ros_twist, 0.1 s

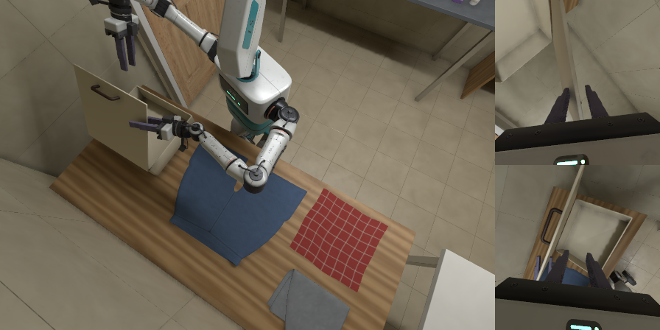R 435 -294 428, 44 14 -89, -70 -56 -44, 43. L 545 -124 334, 64 -77 0, 64 54 55, 39. Base. Camera 478 530 1119, -20 -27 -94, -78 63 -1

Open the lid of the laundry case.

right_twist: {linear: {x: -0.019, y: 0.027, z: -0.061}, angular: {x: -0.33, y: -0.20, z: 0.62}}
right_gripper: {position: 0.043}
left_twist: {linear: {x: 0.082, y: 0.027, z: 0.039}, angular: {x: -0.24, y: 0.27, z: 0.04}}
left_gripper: {position: 0.039}
cmd_vel: {linear: {x: 0.000, y: 0.000}, angular: {z: 0.00}}
